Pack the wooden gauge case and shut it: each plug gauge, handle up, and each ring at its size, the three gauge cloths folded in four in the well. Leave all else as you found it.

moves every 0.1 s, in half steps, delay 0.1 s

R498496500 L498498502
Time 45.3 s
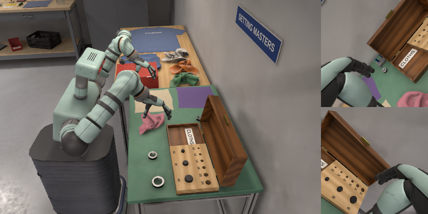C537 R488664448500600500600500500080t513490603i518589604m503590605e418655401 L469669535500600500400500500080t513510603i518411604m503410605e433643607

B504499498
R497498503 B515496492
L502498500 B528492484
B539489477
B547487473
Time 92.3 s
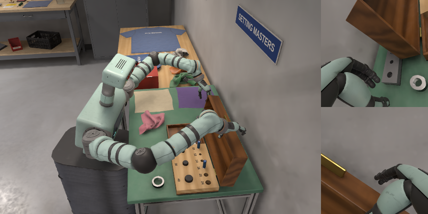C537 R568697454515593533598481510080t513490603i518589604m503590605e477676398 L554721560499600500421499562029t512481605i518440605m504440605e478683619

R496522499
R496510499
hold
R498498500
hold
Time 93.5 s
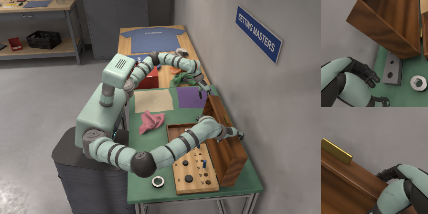C537 R568702454515593533598481510080t513490603i518589604m503590605e476677397 L554720559500600500421500562029t512481605i518440605m504440605e478683619

R489494498
R485492497502500498500
R481490496501500496500
R474490496i500498501
R473492498501500496500
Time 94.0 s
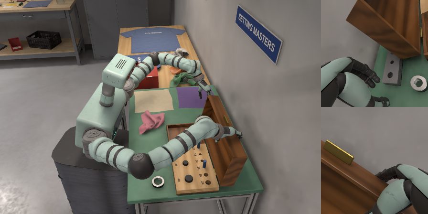C537 R564700454518593533597478510080t513490603i518592603m503590605e473676394 L554720559500600500421500562029t512481605i518440605m504440605e478683619

R471492498501498496500i500496502
R470492495501498496500
R468494495501500496500i499494502e481494482
R466496495499500496500
R467496497499500496500i499493503
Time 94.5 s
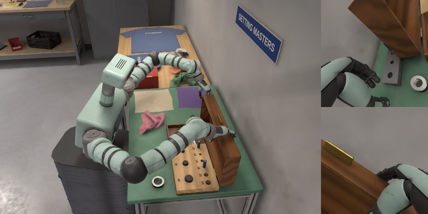C537 R558699453522592534596473510080t513490603i518592603m503590605e469675389 L554720559500600500421500562029t512481605i518440605m504440605e478683619

R470498496501500496500i499492503
R481502498
Ri499491503
Ri499491503
Ri499490503
R496504499
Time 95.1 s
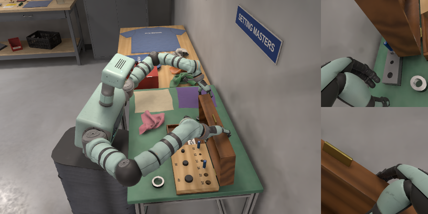C537 R553698453525591534595470510080t513490603i518591603m503590605e464675386 L554721559500600500421500562029t512481605i518440605m504440605e478683619

R491500498502498500500i498490503
R483498498504498499500
R474498496503500497500
R470500496503500493500
R468502495502500491500
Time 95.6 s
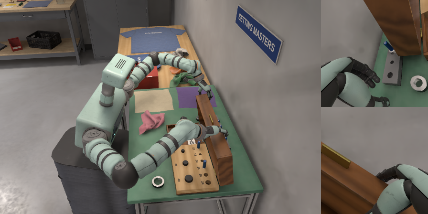C537 R549697452528589536594466510080t513490603i518587605m503590605e462675384 L554720559500600500421500562029t512481605i518440605m504440605e478683619

R464504496503500493500
R464506496501498494500i499495501
R466506493500498492500i500496501
R466506495502500491500i500498500
R467502497503500493500i501504499 L498496498
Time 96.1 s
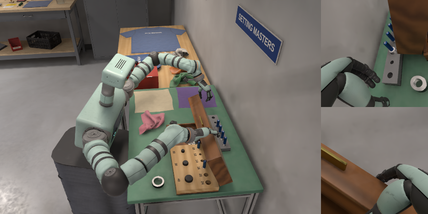C537 R541698451536585538590458510080t513490603i517583606m503590605e454677378 L554720559500600500421500562029t512481605i518440605m504440605e478683619

R471502498503498493500i501505499
R477504497503498493500i501505499
R487502497i500503499
R496500499
hold
